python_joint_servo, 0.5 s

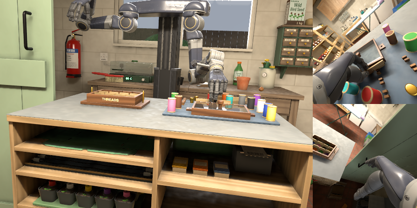R joints 79 94 -47 113 89 -97 34, 405 -311 1280, 0 0 -100, 100 0 0, 96, tips 15 -12 123, 21 106 124, 4 106 125, -13 107 122, -28 104 102. L joints 84 9 -52 103 20 -61 -15, 462 414 941, 19 5 -98, -94 -28 -19, 0, tips 15 -42 124, 23 -54 125, 6 -55 125, -10 -43 56, -22 -41 51. Torso joints 687. Base. Camera 1567 587 1115, -92 -36 -18, -37 93 5
right.servo_j([1.375, 1.638, -0.823, 1.968, 1.557, -1.701, 0.590])
right.gripper.move(0.096)
right.move_thumb(0.015, -0.012, 0.123)
right.move_index(0.021, 0.106, 0.124)
right.move_middle(0.004, 0.106, 0.125)
right.move_ring(-0.013, 0.107, 0.122)
right.move_little(-0.028, 0.104, 0.102)
left.servo_j([1.471, 0.164, -0.906, 1.792, 0.344, -1.072, -0.262])
left.gripper.move(0.000)
left.move_thumb(0.015, -0.042, 0.124)
left.move_index(0.023, -0.054, 0.125)
left.move_middle(0.006, -0.055, 0.125)
left.move_ring(-0.010, -0.043, 0.056)
left.move_little(-0.022, -0.041, 0.051)
torso.move(0.687)
base.move(0.000, 0.000, 0.000)

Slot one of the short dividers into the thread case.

right.servo_j([1.375, 1.637, -0.823, 1.967, 1.556, -1.700, 0.589])
left.servo_j([1.337, 0.384, -0.873, 1.939, 0.433, -1.332, -0.092])
left.move_thumb(0.022, -0.078, 0.104)
left.move_index(0.019, -0.035, 0.115)
left.move_middle(0.005, -0.038, 0.115)
